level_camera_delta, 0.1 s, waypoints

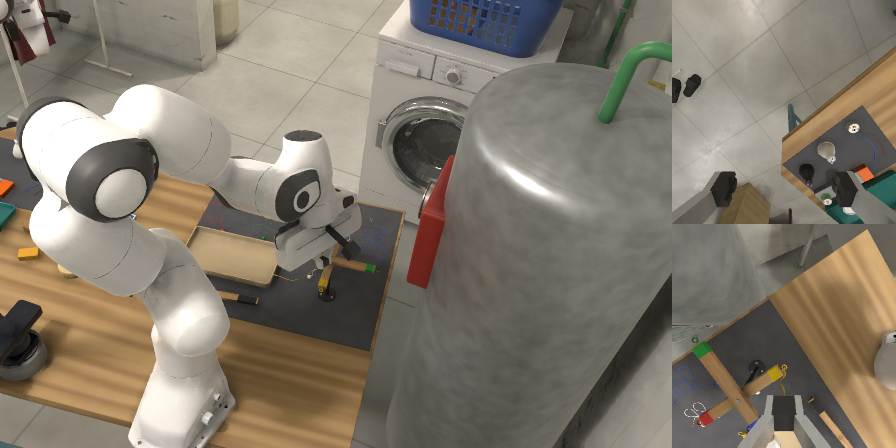R 46 1011 875, 19 96 -23, -73 -2 -68, 0. L -735 991 1563, 4 100 5, 55 2 -83, 80. Camera 1218, 5 72 70, 100 -7 0

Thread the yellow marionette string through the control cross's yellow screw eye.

R499503501500500500500 L499500500500502500500
